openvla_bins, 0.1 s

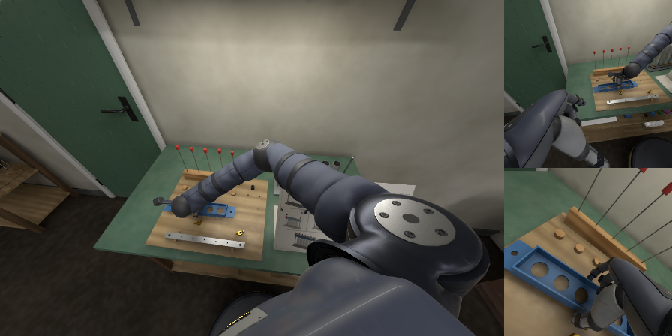R -229 173 742, -5 68 73, 10 -73 68, 43, tips 17 7 125, 16 85 126, 7 44 66, -10 41 59, -22 40 53. L -480 235 271, 49 56 66, 9 73 -68, 72, tips 15 12 123, 16 -105 124, 6 -43 74, -10 -40 66, -22 -39 60. Base. Head -35 47. Camera 691, 0 -68 -73

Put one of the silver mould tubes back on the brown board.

128 128 128 128 128 128 112 128 128 128 128 128 128 128 128 129 128 128 128 128 127 128 128 128 128 128 128 128 190 128 128 128 128 128 128 128 128 128 128 128 128 128 128 128 128 128 128 128 128
